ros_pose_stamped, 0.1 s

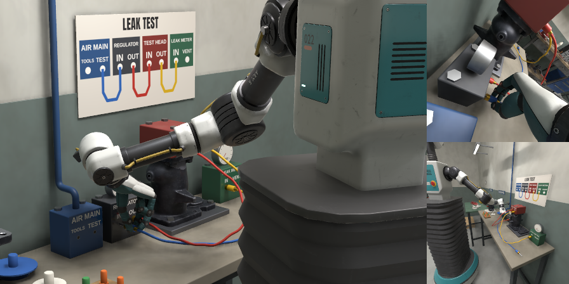R 185 -623 852, -1 1 -100, -93 -37 1, 7, tips 15 34 124, 24 57 126, 6 56 126, -10 43 56, -22 42 51. Base. Camera 564 889 1411, -35 -91 -22, -94 35 1
pose: {position: {x: 0.1853, y: -0.6229, z: 0.8518}, orientation: {x: -0.827, y: 0.562, z: 0.006, w: 0.001}}
gripper: {position: 0.0071}
thumb: {thumb_x: 0.0149, thumb_y: 0.0341, thumb_z: 0.1242}
index: {index_x: 0.0241, index_y: 0.0568, index_z: 0.1262}
middle: {middle_x: 0.0056, middle_y: 0.0557, middle_z: 0.1255}
ring: {ring_x: -0.0101, ring_y: 0.0432, ring_z: 0.0557}
little: {little_x: -0.0220, little_y: 0.0420, little_z: 0.0509}
base: {forward: 0.0000, left: 0.0000, turn_left: 0.000}

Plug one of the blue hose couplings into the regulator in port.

pose: {position: {x: 0.1853, y: -0.6229, z: 0.8520}, orientation: {x: -0.826, y: 0.563, z: 0.006, w: 0.001}}
gripper: {position: 0.0000}
thumb: {thumb_x: 0.0225, thumb_y: 0.0819, thumb_z: 0.0951}
index: {index_x: 0.0180, index_y: 0.0301, index_z: 0.1126}
middle: {middle_x: 0.0044, middle_y: 0.0317, middle_z: 0.1107}
ring: {ring_x: -0.0104, ring_y: 0.0426, ring_z: 0.0557}
little: {little_x: -0.0216, little_y: 0.0420, little_z: 0.0508}
